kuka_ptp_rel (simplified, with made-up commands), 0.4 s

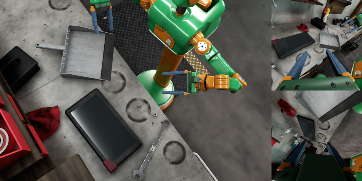R joints 82 73 -29 106 -63 96 -44, 351 -190 1271, 41 59 -69, -90 15 -41, 72. L joints 54 83 -7 111 -53 81 4, 344 186 1285, 47 -70 -54, -66 -68 31, 67. Torso joints 902. Camera 722 304 2207, -27 -19 -94, -71 70 6

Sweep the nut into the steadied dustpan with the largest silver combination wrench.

R: PTP_REL {A1 7.96, A2 -7.92, A3 -9.26, A4 -10.57, A5 -12.24, A6 10.90, A7 -15.51}
R: GRIP(68.0)
L: PTP_REL {A1 0.27, A2 0.47, A3 -3.89, A4 2.11, A5 -10.62, A6 -0.27, A7 8.26}
L: GRIP(62.0)
